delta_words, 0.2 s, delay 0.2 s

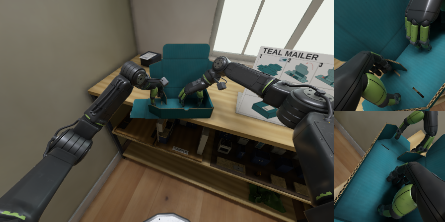R 118 434 499, 0 100 1, -100 0 6, 57, tips 15 11 124, 21 82 125, 4 83 125, -13 83 121, -28 85 109. L -46 404 497, 6 100 2, -37 5 -93, 56, tips 15 -11 125, 20 -81 125, 4 -83 126, -13 -83 122, -28 -85 109. Base. Camera 1312, 0 69 72, 100 0 0

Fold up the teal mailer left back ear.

R right 2 down 17 near 1 tipaway 0 close 2t499504500i499504500m500500501r500500500l500499500 L right 44 down 9 away 14 tipaway 9 ccw 14 open 1t500500500i501498500r500500500l500500500 B500500500
